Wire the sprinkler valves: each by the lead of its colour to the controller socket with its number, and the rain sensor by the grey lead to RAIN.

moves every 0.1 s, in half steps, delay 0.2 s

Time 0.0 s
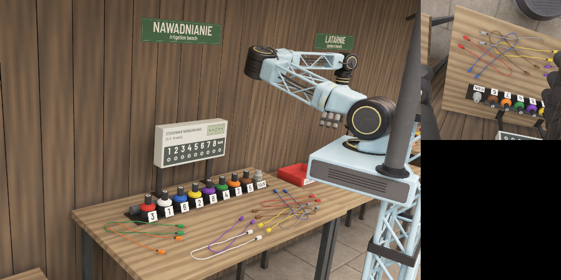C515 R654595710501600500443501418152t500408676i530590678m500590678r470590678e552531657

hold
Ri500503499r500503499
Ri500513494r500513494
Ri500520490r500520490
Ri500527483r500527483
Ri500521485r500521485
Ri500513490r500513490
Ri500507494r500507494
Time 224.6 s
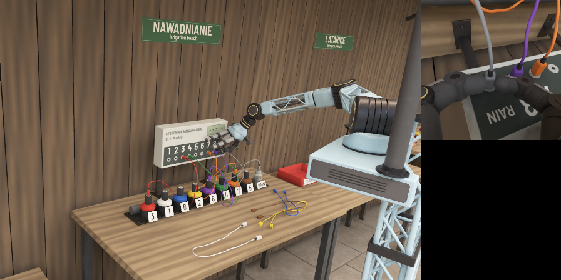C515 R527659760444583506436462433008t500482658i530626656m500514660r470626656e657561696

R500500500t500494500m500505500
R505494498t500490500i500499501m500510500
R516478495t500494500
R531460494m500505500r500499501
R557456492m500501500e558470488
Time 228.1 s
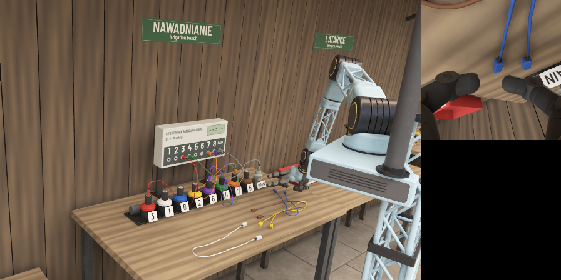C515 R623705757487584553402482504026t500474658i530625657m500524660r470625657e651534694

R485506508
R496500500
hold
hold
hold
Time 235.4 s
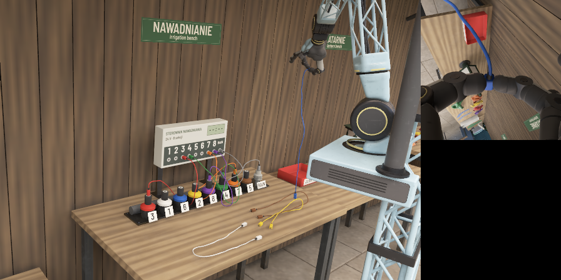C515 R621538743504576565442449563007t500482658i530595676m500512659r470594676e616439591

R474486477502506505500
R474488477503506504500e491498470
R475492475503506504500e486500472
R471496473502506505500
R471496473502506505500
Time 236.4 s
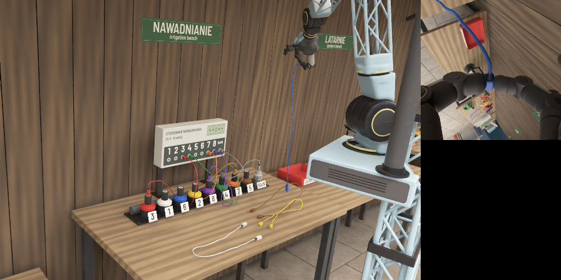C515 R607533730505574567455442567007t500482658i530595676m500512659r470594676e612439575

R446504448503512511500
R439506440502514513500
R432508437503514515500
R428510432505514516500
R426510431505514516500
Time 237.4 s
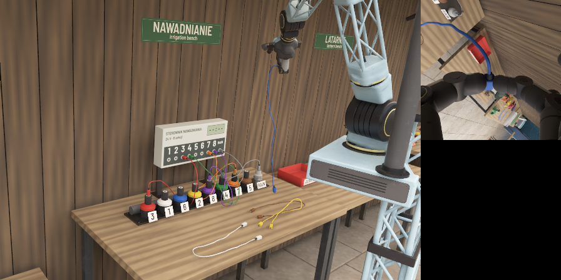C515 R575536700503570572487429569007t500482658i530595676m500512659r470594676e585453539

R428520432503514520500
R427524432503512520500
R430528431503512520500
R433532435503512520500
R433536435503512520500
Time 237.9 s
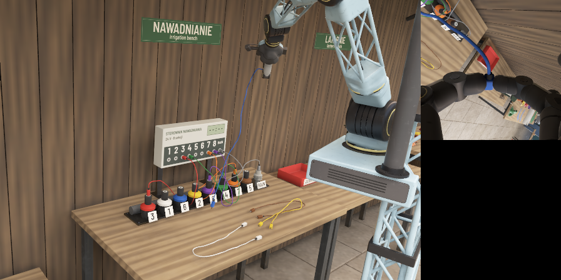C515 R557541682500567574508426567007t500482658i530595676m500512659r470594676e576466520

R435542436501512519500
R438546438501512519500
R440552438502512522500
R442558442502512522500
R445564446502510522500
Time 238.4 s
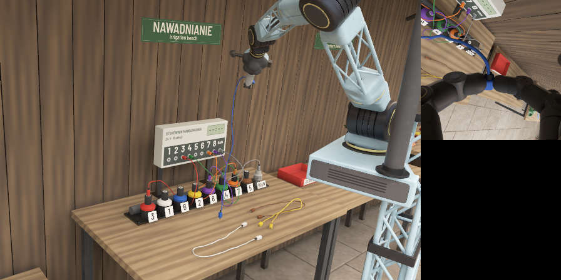C515 R540552665497565576528428563007t500482658i530595676m500512659r470594676e569483503

R444568452500510521500
R446574462500510521500
R444580473502510522500
R444590486501510523500
R443602501500512525500
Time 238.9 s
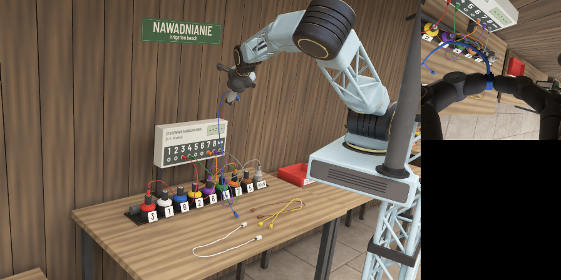C515 R526569653493563577547433558007t500482658i530595676m500512659r470594676e564500493

R445612518499512527500
R445618534500512530500
R452608538501508528500
R462592537498506524500
R465578531498506521500
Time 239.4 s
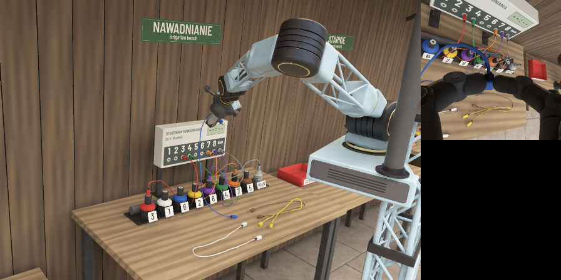C515 R513593655489560579565444552007t500482658i530595676m500512659r470594676e552508499

R464576533499506520500e462446627
R460580533500506521500e454480616
R456586536499506522500e446514601
R453596541498508526500e439540592
R451610549498508526500e436558604
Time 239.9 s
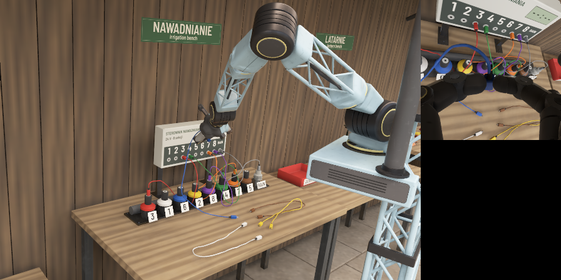C515 R502618665483557580579459546007t500482658i530595676m500512659r470594676e537501530

R445616552497508528500e438562612
R446618555497506528500e443570615
R446616555497506528500t500518488m500474483
R448616554498506526500
R451606549497504523500
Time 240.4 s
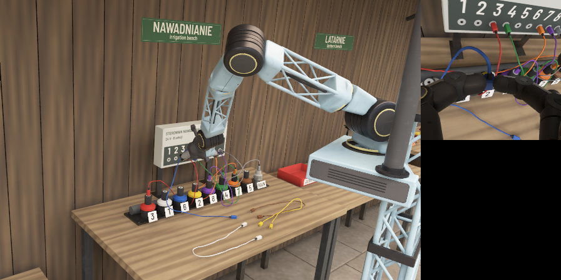C515 R489646677476554581589479540007t500482658i530595676m500512659r470594676e522521553

R460594542499502520500e475578577
R468574535499502515500e482568559
R476560528499500511500e488556544
R485534519
hold
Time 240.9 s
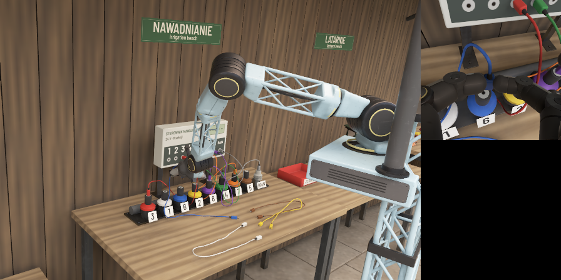C515 R479670687471551581593495536007t500482658i530595676m500513660r470594676e516541570

hold
hold
hold
hold
hold
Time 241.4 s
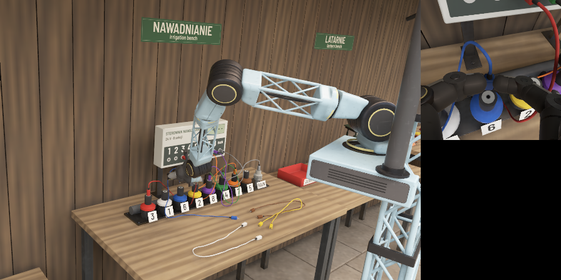C515 R477673689470550581593497537007t500482658i530595676m500513660r470594676e515542571

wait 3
R505510496503500499500
R507518490
R507520490503500499500
R503510495
R503506499
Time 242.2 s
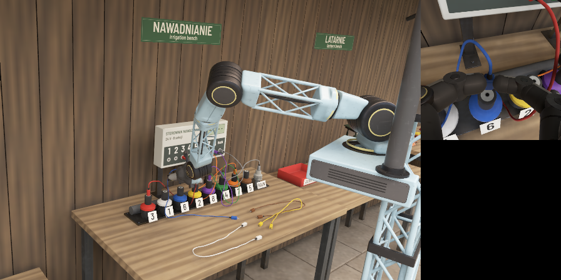C515 R478675688470550582593496537007t500482658i530595676m500513660r470594676e515545570

hold
hold
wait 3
R499504502
R499508502
R500510500
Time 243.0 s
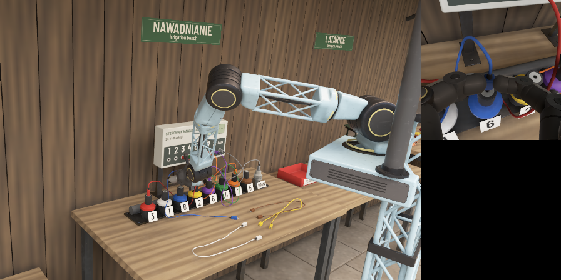C515 R479677687470549582593496537007t500482658i530595676m500513660r470594676e515546570

R500510500
R500510500
R500512500
R500516500
R500518500500500500500
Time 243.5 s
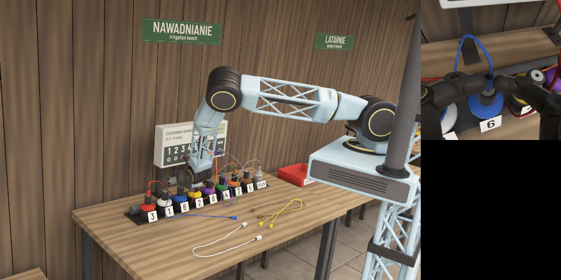C515 R478678687470549582593496536007t500483658i530595676m500513659r470594676e515548570

R499518502
R499522502
hold
Rt500517489m500473481
R499510502500500500500t500518489m500471481
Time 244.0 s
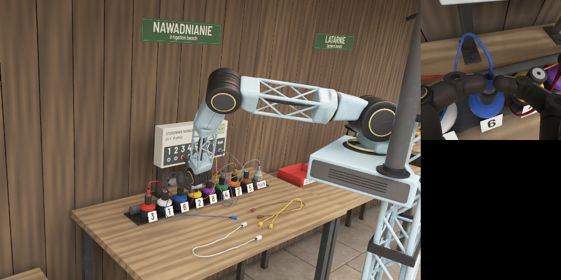C515 R478680687470549582593496536007t500483657i530595676m500513659r470594676e514550570

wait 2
R499506502t500516491i500503499m500474484r500503499
R499504502t500507496i500514493m500488492r500512494e499508493
R499502502t500496499i500518490m500504499r500522488
Rt500492501i500521486m500510501r500521487
Rt500491501i500518487m500511502r500516489
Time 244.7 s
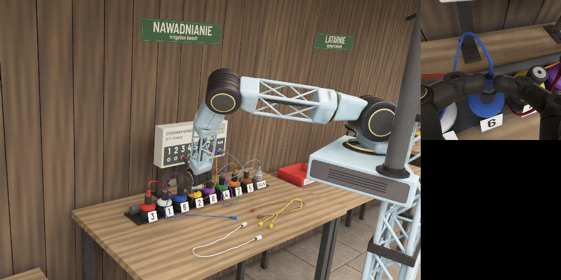C515 R479680687470549582593496536007t500482657i530603672m500513659r470602673e514550570

Ri500511492m500509501r500511491
R501496498t500497500i500506495m500503500
R504494493r500502498
R510486476t500501500m500499500r500502498
R520480458499500502500i500503497
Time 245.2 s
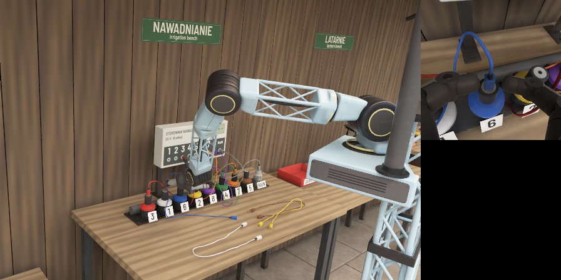C515 R479680687470549582593496536027t500474658i530624658m500524660r470623658e514549569

R544478456494502503500
R567482463486504506500e510430519
R580490486476506507500e514420562
R579500501470506509500e520418594
R574504514468508510500e527420623
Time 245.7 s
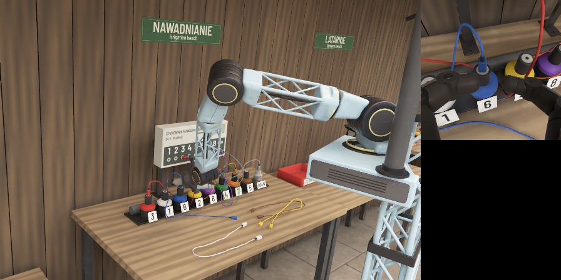C515 R489676678470553579594501535025t500475658i530622659m500523660r470623659e516536571

R567508515466508509500e536426632
R561506517466508509500
R559508518467508507500
R554508518468510508500
R550508517469510506500
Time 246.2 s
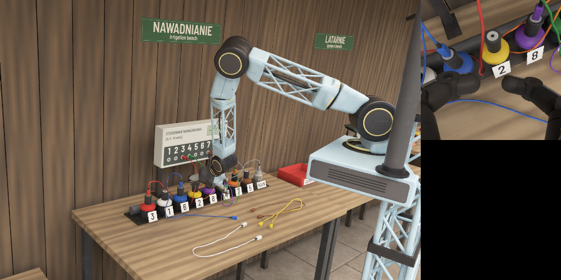C515 R505678681469570565595517526025t500475658i530622659m500523660r470623659e525518602

R548508516469510506500
R550508517469508506500e577462623
R550508517469508506500
R545508517470508505500
R542510515471510503500
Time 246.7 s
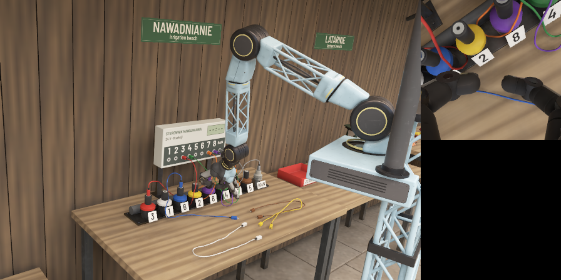C515 R518680684470582548595527512025t500475658i530622659m500523660r470623659e542509631

R542510515471510503500
R542510515471510503500
R543510516473510504500
R543512516471510503500
R543514516470510502500
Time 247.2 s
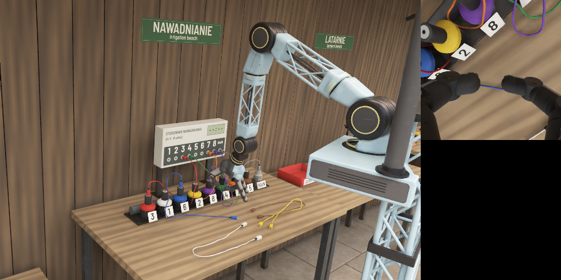C515 R528683687471591530595531497025t500475658i530622659m500523660r470623659e563505654

R545514517470512502500
R546514516470512502500
R546514516470512500500
R549516519469512499500
R555520520464514499500
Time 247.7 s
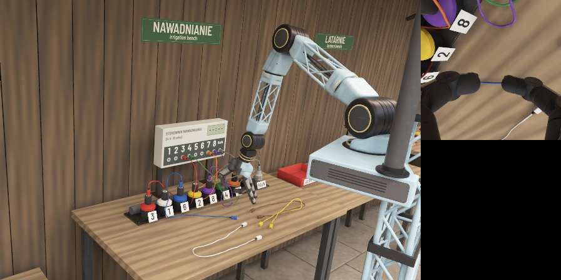C515 R539686691472596511593529479025t500475658i530622659m500523660r470623659e590509674

R560522523462516498500
R565526523461516497500e602554550
R571532524457518495500e584564542
R575542524454520493500e570578539
R575552524455520492500e555592536
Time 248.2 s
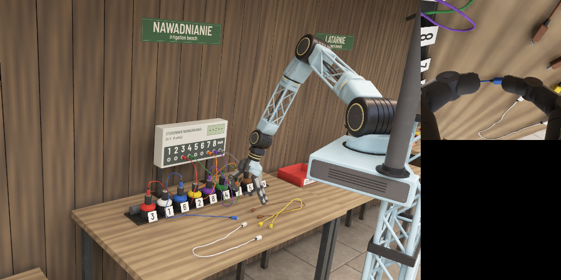C515 R553692695475596485590517460025t500475658i530622659m500523660r470623659e616521688

R563560522459516492500e539596530
R538562514470512493500e517596523
R515558506479508493500e500580513
R504538500
hold
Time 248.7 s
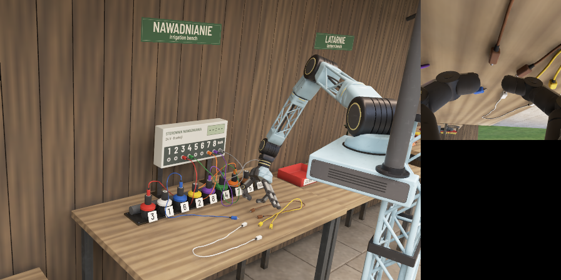C515 R568705700477587457583495445025t500475658i530622659m500523660r470623659e624543695

hold
R500500500
hold
R497502496497508496500
R496504486492520489500
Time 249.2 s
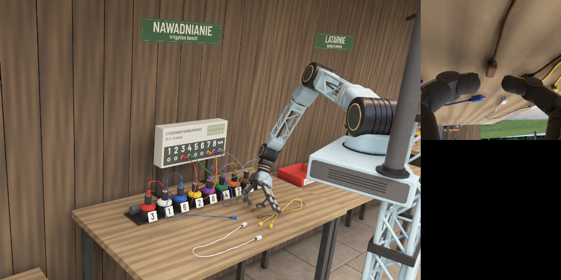C515 R568708700478586455583492445025t500475658i530622659m500523660r470623659e623545695

R495512484490524488500
R496518491495514493500
R501520498
R502516501
R500512500500500500500
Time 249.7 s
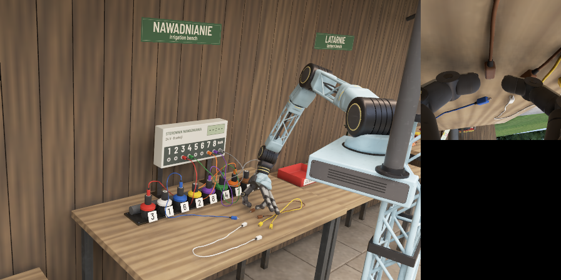C515 R568711697477586453575485435025t500475658i530622659m500523660r470623659e620548695

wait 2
Rt500499501
hold
Rt500500501i500503497m500498500r500502498
Rt500504500m500495500
hold
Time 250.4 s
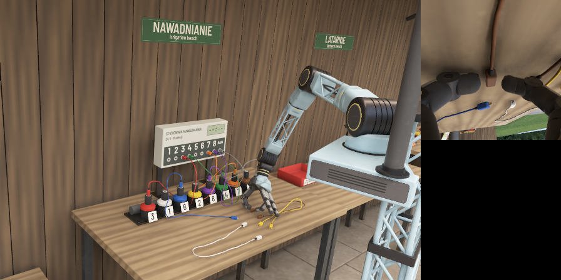C515 R568713698477586454575485435025t500475658i530622659m500523660r470623659e620549695

R501500498t500504500i500503497m500495500
R501500498t500503500m500495500
Rt500503500m500495500
Rt500503500m500495500
Rt500504500m500499500
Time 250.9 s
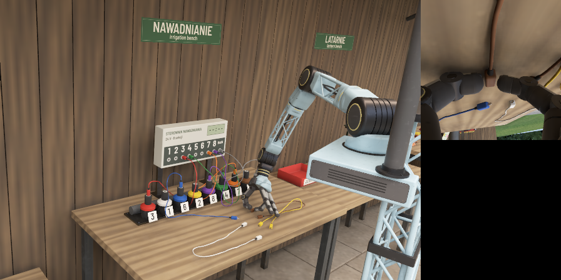C515 R568713697477586453575485435013t500480658i530621660m500516660r470622660e620549695

Rt500502498i500503497m500495497
Rt500508494i500500499m500484490r500499500
Rt500514491i500497503m500475483r500496504
Rt500516490i500494504m500474482r500493505
Rt500517490i500494504m500474483r500493505
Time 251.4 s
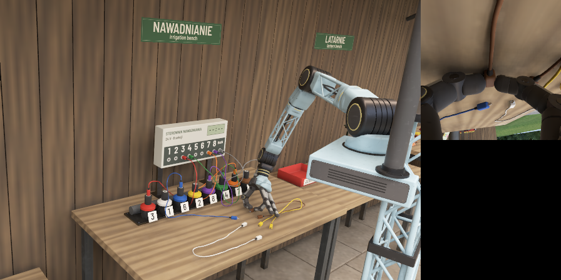C515 R568713697477586453575484435008t500482657i530618663m500513659r470619662e620549695

Ri500493505m500473483r500492506
Rt500518490i500492505r500492505
Rt500518489i500492505m500473482r500493504
Rt500519489i500492505m500472481r500497502
Ri500492505r500494503
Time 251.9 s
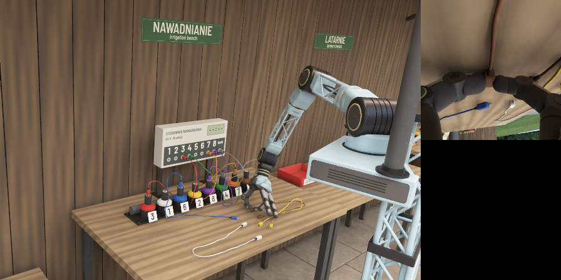C515 R568713697478586453575484435007t500482658i530611668m500512659r470607671e620549695

hold
Ri500492505r500497502
Ri500492505r500496502
hold
R498500499i500492505r500499500
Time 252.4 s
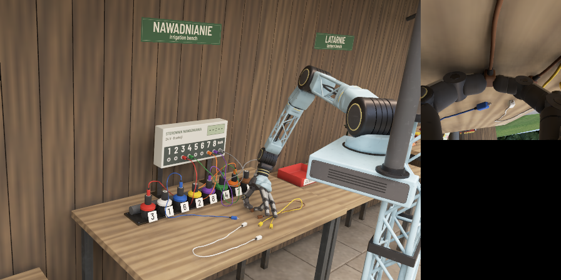C515 R568713697478586453574483435007t500482658i530610669m500513660r470601674e620549695

R498494499r500499500
R498482499
R498468499r500497501
R498458499
R498468499i500497501r500498501
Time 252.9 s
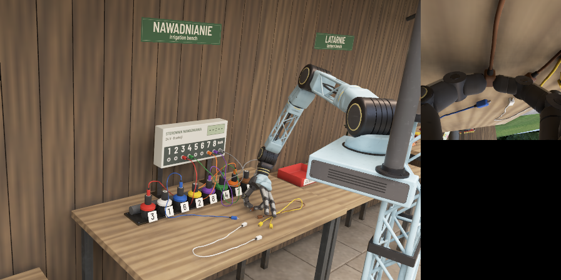C515 R568710697478586453575484435007t500482658i530603673m500513660r470596676e620546695

hold
Ri500497501
Ri500496502
hold
Ri500516490r500516491
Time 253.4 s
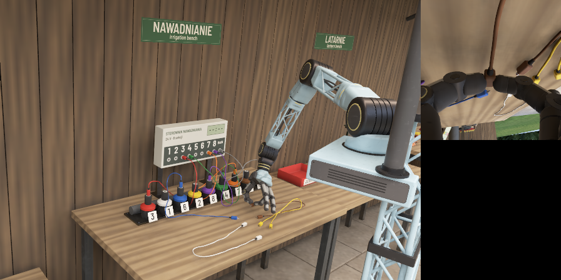C515 R568706697477586453575485435007t500482658i530597675m500513660r470595676e620542694

Ri500517490r500517490
Ri500517489r500517490
Ri500516488r500516488
Ri500513489r500514489
Rr500511491
hold
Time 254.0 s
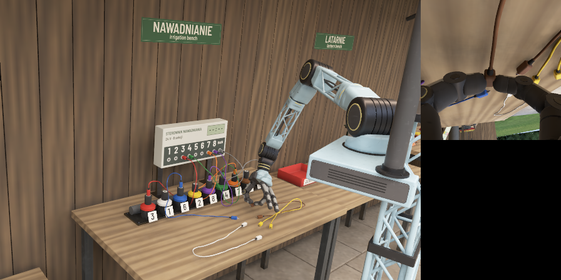C515 R568706697477586453575485435007t500482658i530621660m500513660r470618662e620542694

hold
hold
hold
R500472500501498498500e506474497
R502440501e503444490
R505406503504494497500e499412481
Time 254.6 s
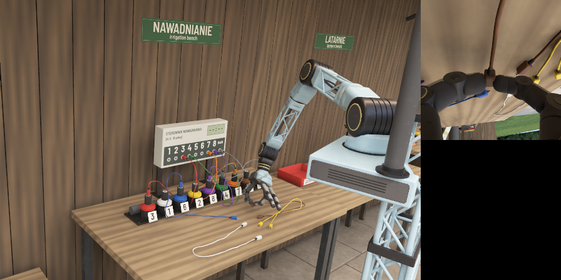C515 R568706697478586453575484435007t500482658i530626655m500513660r470626655e621541694

R510390503505492496500e496396473
R514374508503488495500
R518364509503488495500
R521360511503488495500e501382451
R522360510505488496500e506386446
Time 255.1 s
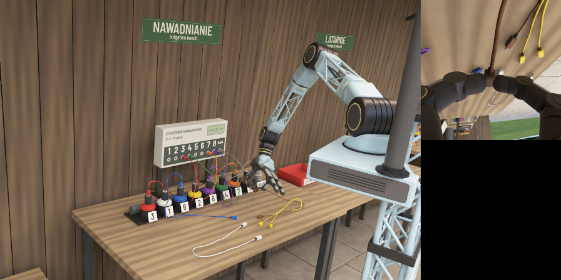C515 R570680698483588455578484440007t500482658i530626655m500513660r470626655e620514687

R522360510505486496500e509392441
R522360510505486496500e506398438
R520360506506486494500e506402433
R519360503506486494500e508406430
R516360500505484496500e510410426
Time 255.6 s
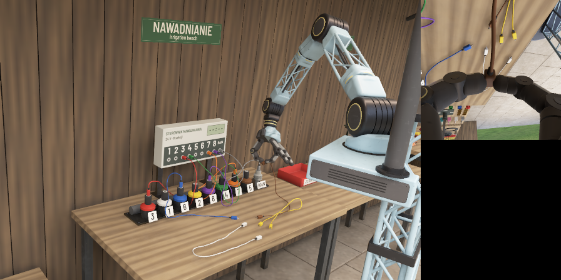C515 R576645701491591459583485447007t500482658i530626655m500513660r470626655e623486671

R514358499506484497500e510414422
R513358493506486497500e511418415
R510358490506486497500e512422414
R508360486508484498500e511428411
R505360482507484499500e511432406
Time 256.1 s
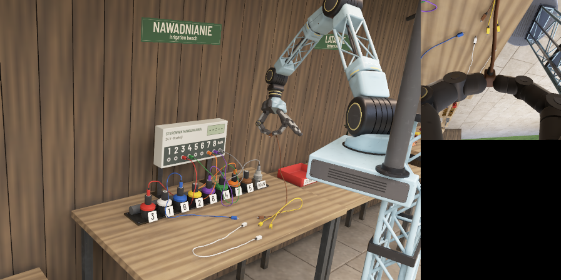C515 R580609701498593464589485457007t500482658i530626655m500513660r470626655e626464650

R502364479507486499500e511440406
R501370478507486499500e511448411
R500384482507486499500e511456420
R501396485507488499500e511464429
R502408488507490499500
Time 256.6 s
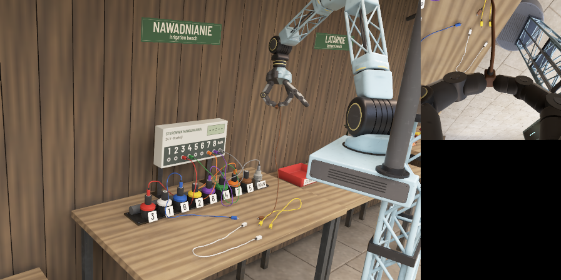C515 R581575696503596472594488467007t500482658i530626655m500513660r470626655e629449626

R501418489506492501500
R500426491506492501500
R502428492506492501500
R502428492506492501500
R504428493506492501500
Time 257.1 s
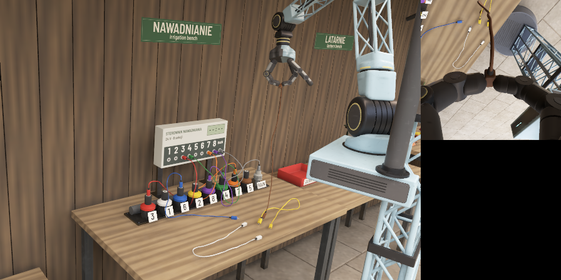C515 R581553693504598480596490474007t500482658i530626655m500513660r470626655e631443611

R505428498506492501500
R511432506506492501500
R524444519506492501500
R537458533507492499500
R552484548509490500500
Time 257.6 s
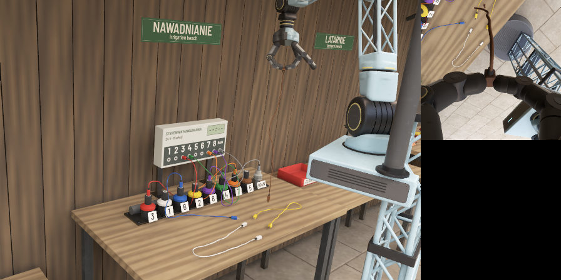C515 R583535693504599486598493481007t500482658i530626655m500513660r470626655e632440602

R561506560511490501500
R566524563512490504500
R568534563512488504500e519504519
R566542563514488503500e521506520
R565548562515490501500
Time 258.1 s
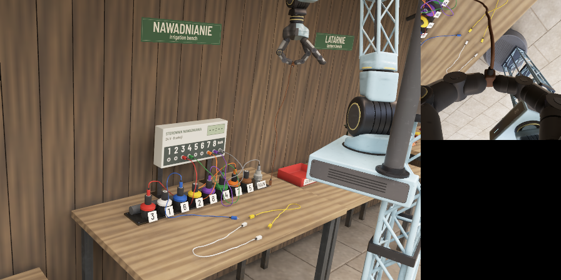C515 R597535707503600494599496489007t500482658i530626655m500513660r470626655e635440605

R562552558517490502500
R560556557516488504500
R559560554516488504500
R559562554516488504500
R555568550518490505500
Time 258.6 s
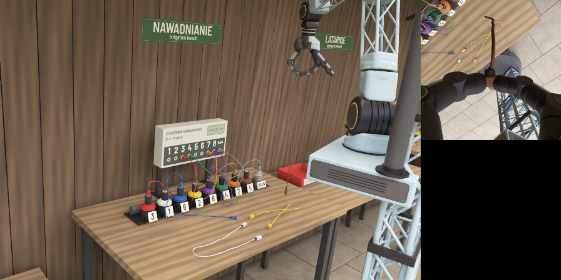C515 R613547722500600506600500499007t500482658i530626655m500513660r470626655e639442612

R549570549519490503500
R538578548519490503500
R526584548519490503500e525518543
R510594544520490506500
R492602541521488507500
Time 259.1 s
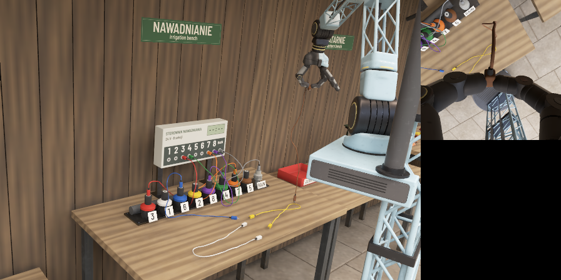C515 R625565736496598520600503509007t500482658i530626655m500513660r470626655e644446621

R466612534524486506500
R445618532527486505500
R430620526527486505500
R423618520528488508500
R420618518528488508500
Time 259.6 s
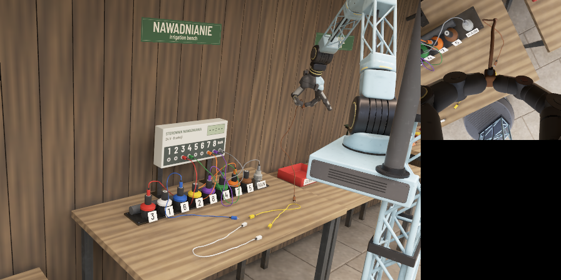C515 R619592746488593536598504521007t500482658i530626655m500513660r470626655e646454636

R420618518528488508500
R415616518528488506500
R415616518528488506500e441578589
R414612517528488508500e437588589
R416610517528490508500e438598587
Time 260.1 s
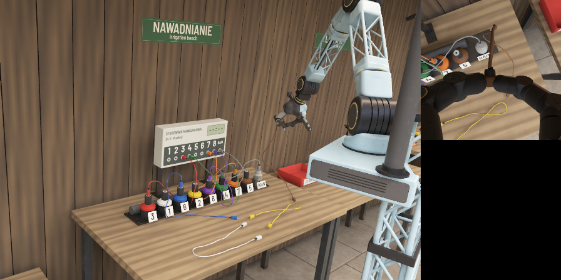C515 R599621752478582554595504532007t500482658i530626655m500513660r470626655e637470658

R419608516528492508500e438606582
R422606515528492508500e440614579
R424604516526492507500
R425602517524492506500
R430600517524494506500
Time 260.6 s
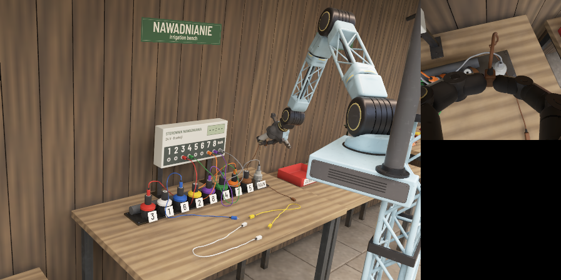C515 R579648756469566568591501541007t500482658i530626655m500513660r470626655e622496678

R436594518521494507500
R447584519518496505500
R460570520513496505500
R472550514510498503500
R487524507
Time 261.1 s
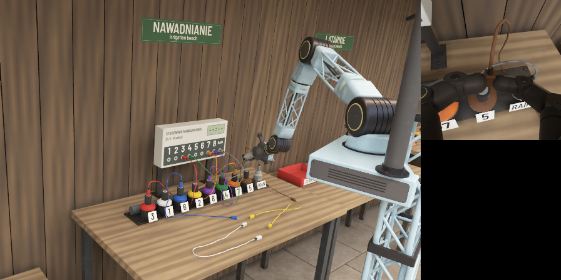C515 R565671762463553576589497546007t500482658i530626655m500513660r470626655e612524689

R496506500
hold
hold
hold
hold
